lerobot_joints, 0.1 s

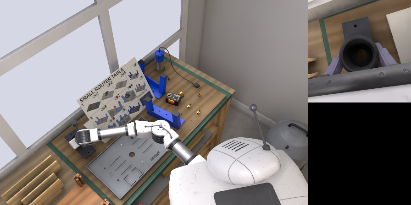R joints -23 92 -92 65 -117 70 59, 707 607 62, 47 33 -82, 57 -82 0, 72. Torso joints 617. Base. Camera -170 291 1392, 62 -8 -78, -17 -98 -4
{"j1.pos": -23.3, "j2.pos": 91.9, "j3.pos": -91.5, "j4.pos": 65.3, "j5.pos": -117.3, "j6.pos": 69.7, "j7.pos": 59.3, "grip.pos": 65, "t1.pos": 617.0, "forward.pos": 0.0, "left.pos": 0.0, "turn_left.pos": 0.0}

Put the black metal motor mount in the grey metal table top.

{"j1.pos": -20.1, "j2.pos": 94.5, "j3.pos": -88.7, "j4.pos": 73.8, "j5.pos": -116.9, "j6.pos": 75.1, "j7.pos": 62.6, "grip.pos": 56, "t1.pos": 616.9, "forward.pos": 0.0, "left.pos": 0.0, "turn_left.pos": 0.0}
